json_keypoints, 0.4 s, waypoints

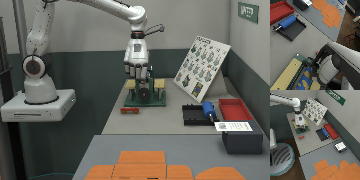R 574 -28 125, 0 33 -94, -2 -94 -33, 8, tips 24 45 154, 25 88 156, 9 61 106, -14 57 94, -30 56 85. Base. Camera 669 -1569 532, -9 96 -28, 100 8 -5
{"arm": {"points": [573.6, -68.3, 238.2, 573.9, -14.9, 129.9, 573.2, -41.7, 120.4], "thumb": [24.2, 45.1, 154.3], "index": [25.1, 88.3, 156.1], "middle": [9.1, 61.5, 105.7], "ring": [-14.0, 57.0, 93.9], "little": [-30.4, 55.6, 84.9]}, "base": [0.0, 0.0, 0.000]}

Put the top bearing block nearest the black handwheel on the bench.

{"arm": {"points": [573.3, -67.0, 238.7, 574.0, -17.5, 128.9, 573.5, -38.0, 121.8], "thumb": [24.2, 48.5, 154.4], "index": [25.1, 84.3, 156.1], "middle": [8.9, 62.2, 105.6], "ring": [-13.9, 57.2, 93.4], "little": [-30.5, 55.5, 84.5]}, "base": [0.0, -0.1, 0.000]}
